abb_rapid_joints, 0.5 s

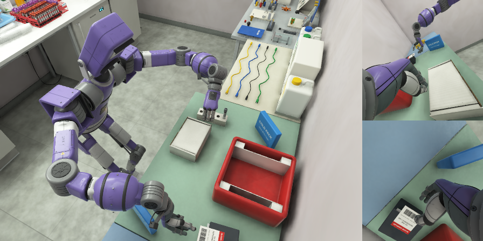R joints 127 54 -100 76 -91 62 13, 682 -347 95, 87 15 -47, -46 -9 -88, 43, tips 15 18 124, 24 76 126, 6 76 125, -10 40 66. L joints 108 50 -65 88 114 -69 -41, 552 135 142, 1 -20 -98, -25 95 -19, 0, tips 15 -42 124, 21 -52 126, 5 -51 125, -12 -51 122. Torso joints 375. Base. Camera 772 -593 993, -28 59 -76, 90 43 0
T_ROB_R: MoveAbsJ [126.6,54.5,-99.7,76.2,-91.1,61.9,12.7], vmax, fine, tool0;
T_ROB_R: g_MoveTo 43.4;
T_ROB_R: Set_thumb [15.0,17.6,124.2];
T_ROB_R: Set_index [23.8,76.1,125.7];
T_ROB_R: Set_middle [6.1,75.9,125.2];
T_ROB_R: Set_ring [-10.2,40.2,66.4];
T_ROB_L: MoveAbsJ [107.9,49.9,-65.0,88.0,114.1,-69.2,-41.4], vmax, fine, tool0;
T_ROB_L: g_MoveTo 0.0;
T_ROB_L: Set_thumb [14.7,-42.1,123.8];
T_ROB_L: Set_index [21.2,-51.9,125.7];
T_ROB_L: Set_middle [4.6,-50.7,124.6];
T_ROB_L: Set_ring [-12.4,-50.6,121.5];
Set_torso [375.5];
Set_base [0.0,0.0,0.0];

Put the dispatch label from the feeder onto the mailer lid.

T_ROB_R: MoveAbsJ [124.6,53.2,-99.7,73.8,-91.1,60.4,12.7], vmax, fine, tool0;
T_ROB_R: g_MoveTo 43.3;
T_ROB_R: Set_thumb [15.0,17.8,124.2];
T_ROB_R: Set_middle [6.0,76.0,125.3];
T_ROB_R: Set_ring [-10.2,39.5,65.9];
T_ROB_L: MoveAbsJ [108.7,48.2,-64.8,86.3,114.7,-75.9,-49.2], vmax, fine, tool0;
T_ROB_L: Set_thumb [15.4,-45.4,122.7];
T_ROB_L: Set_index [21.5,-48.5,124.6];
T_ROB_L: Set_middle [3.8,-49.8,124.6];
